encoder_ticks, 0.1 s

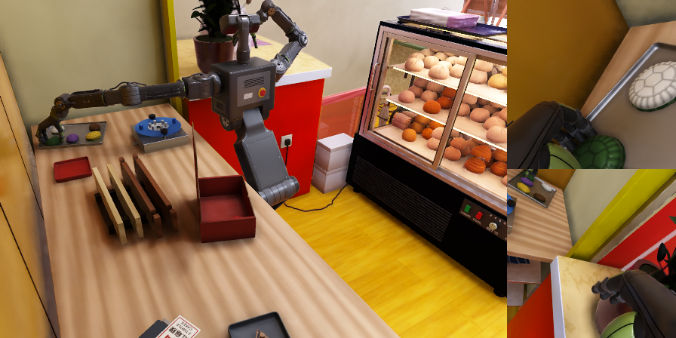R joints 126 63 -54 125 128 -93 33, 232 -170 358, 5 4 -100, 66 74 6, 96, tips 15 -12 123, 21 106 124, 4 106 125, -13 107 122, -28 104 102. L joints 91 79 -109 31 104 -44 2, 374 832 19, 0 0 -100, -64 -77 0, 53, tips 16 -14 124, 21 -80 125, 4 -82 125, -13 -79 122, -28 -78 110. Torso joints 424. Base. Camera -1382 1046 820, 66 -53 -52, -61 -79 3
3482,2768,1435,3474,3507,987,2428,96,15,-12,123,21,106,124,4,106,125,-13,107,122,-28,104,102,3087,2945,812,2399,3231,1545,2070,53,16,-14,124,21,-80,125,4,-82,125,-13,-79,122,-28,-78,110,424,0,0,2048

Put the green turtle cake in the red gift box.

3482,2768,1435,3474,3507,987,2428,96,15,-12,123,21,106,124,4,106,125,-13,107,122,-28,104,102,3093,2947,813,2401,3224,1542,2071,37,15,-19,124,21,-77,125,4,-80,125,-12,-78,122,-27,-78,110,424,0,0,2048
